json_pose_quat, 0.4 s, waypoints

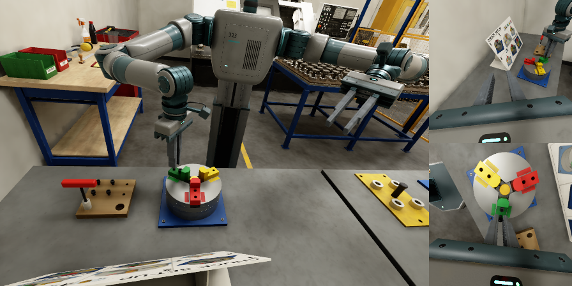R 649 -177 138, 0 0 -100, 95 -30 0, 12. L 658 247 353, 61 -57 -54, -68 -73 0, 32. Base. Camera 1147 -49 567, -83 -2 -56, -10 99 12
{"right": {"position": [0.649, -0.177, 0.138], "rotation": [0.001, -0.806, -0.592, 0.001], "gripper": 0.012}, "left": {"position": [0.658, 0.247, 0.353], "rotation": [0.174, 0.816, -0.324, 0.446], "gripper": 0.032}, "base": [0.000, 0.000, 0.000]}

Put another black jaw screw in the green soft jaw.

{"right": {"position": [0.649, -0.176, 0.121], "rotation": [0.000, -0.805, -0.593, 0.000], "gripper": 0.000}}
